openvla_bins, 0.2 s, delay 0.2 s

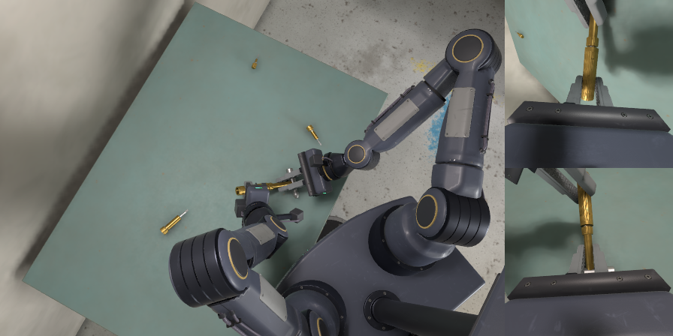R 79 42 1202, -80 32 50, -23 -95 23, 14. L -11 57 1151, -18 -38 91, -10 92 37, 21. Base. Camera 1212, 0 -22 -97

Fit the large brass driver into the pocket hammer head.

128 128 128 128 128 128 2 128 128 128 128 128 128 94 128 128 128
